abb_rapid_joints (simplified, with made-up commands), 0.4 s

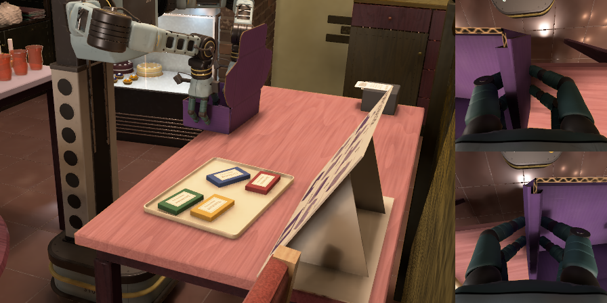R joints 95 48 -108 121 87 -68 -14, 387 -114 815, 1 14 -99, 6 99 14, 16, tips 18 -13 129, 19 19 128, -19 19 128, -19 -13 129. L joints 93 45 -108 116 88 -68 -23, 399 115 801, -1 -13 -99, 6 99 -13, 3, tips 19 2 127, 19 -17 128, -19 -17 128, -19 2 127. Torso joints 611. Base. Camera 1004 -1540 1366, -33 86 -39, 93 37 3
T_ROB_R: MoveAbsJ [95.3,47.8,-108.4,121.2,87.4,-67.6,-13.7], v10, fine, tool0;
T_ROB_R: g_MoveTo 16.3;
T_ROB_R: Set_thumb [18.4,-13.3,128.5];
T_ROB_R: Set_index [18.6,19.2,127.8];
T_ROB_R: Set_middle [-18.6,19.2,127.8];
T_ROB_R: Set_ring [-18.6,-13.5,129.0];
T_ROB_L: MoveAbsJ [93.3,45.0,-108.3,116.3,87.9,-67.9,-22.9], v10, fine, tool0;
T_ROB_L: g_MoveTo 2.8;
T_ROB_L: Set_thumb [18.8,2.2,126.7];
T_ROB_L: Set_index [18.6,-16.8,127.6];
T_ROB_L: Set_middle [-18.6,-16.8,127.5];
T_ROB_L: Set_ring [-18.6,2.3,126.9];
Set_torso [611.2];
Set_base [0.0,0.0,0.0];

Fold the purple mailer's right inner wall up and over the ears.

T_ROB_R: MoveAbsJ [95.3,47.3,-108.6,121.1,87.3,-68.3,-13.3], v10, fine, tool0;
T_ROB_R: g_MoveTo 1.6;
T_ROB_R: Set_thumb [18.4,9.1,116.8];
T_ROB_R: Set_index [18.6,-12.7,111.1];
T_ROB_R: Set_middle [-18.6,-12.6,111.1];
T_ROB_R: Set_ring [-18.6,20.5,106.1];
T_ROB_L: MoveAbsJ [95.1,44.5,-109.2,116.6,89.3,-67.5,-22.8], v20, fine, tool0;
T_ROB_L: g_MoveTo 0.0;
T_ROB_L: Set_thumb [18.8,-13.8,117.7];
T_ROB_L: Set_index [18.6,10.2,112.6];
T_ROB_L: Set_middle [-18.6,10.3,112.5];
T_ROB_L: Set_ring [-18.6,-23.7,107.9];
Set_torso [609.7];
Set_base [-0.1,0.0,0.0];
